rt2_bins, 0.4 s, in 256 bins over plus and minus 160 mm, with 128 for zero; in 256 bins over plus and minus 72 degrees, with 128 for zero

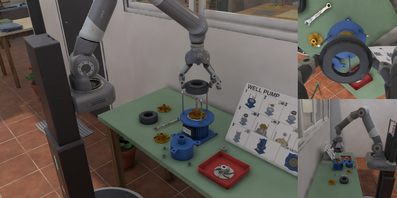R 516 -233 289, 0 0 -100, 81 -59 0, 102, tips 0 -67 176, 30 103 173, 0 59 178, -30 94 176. Camera -330 -1245 891, 44 78 -45, 85 -53 -8

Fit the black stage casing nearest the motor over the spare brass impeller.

0 128 128 104 128 128 128 109 128 128 128 128 128 128 128 128 128 128 128 128
